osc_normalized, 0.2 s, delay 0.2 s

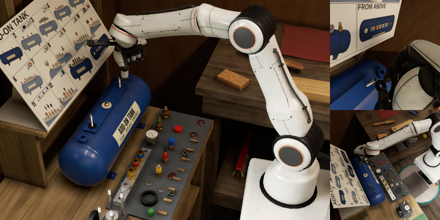R 662 -295 250, -2 0 -100, 28 -96 -1, 7, tips 24 46 155, 26 85 157, 9 63 92, -14 60 81, -31 59 74. Base. Camera 187 1088 1263, 18 -76 -63, -97 -24 1

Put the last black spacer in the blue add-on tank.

[0.011, -0.007, 0.003, 0.000, 0.000, 0.000, 1.00, 0.000, 0.000, 0.000, 0.000, 0.000, 0.000, 0.000, 0.000, 0.000, 0.000, 0.000, 0.000, 0.000, 0.000, 0.000, 0.000, 0.000, 0.000]
